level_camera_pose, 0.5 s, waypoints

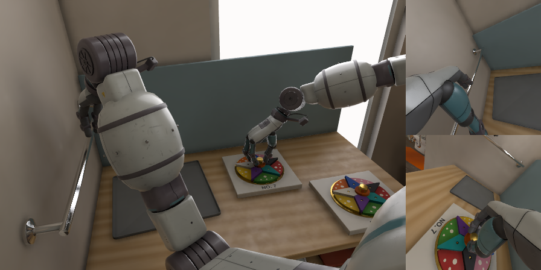R 179 651 925, -1 100 0, -99 -1 -17, 19, tips 20 36 153, 33 74 154, 9 77 155. L -256 363 642, 0 100 0, 74 0 -67, 119, tips 21 14 152, 30 -130 154, 6 -130 154. Base. Camera 723, -3 50 87, 100 5 0
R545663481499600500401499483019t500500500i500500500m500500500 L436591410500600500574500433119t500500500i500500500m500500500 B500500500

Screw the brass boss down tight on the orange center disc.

R545663480499600500405499530004t502511498i499497499m499493497
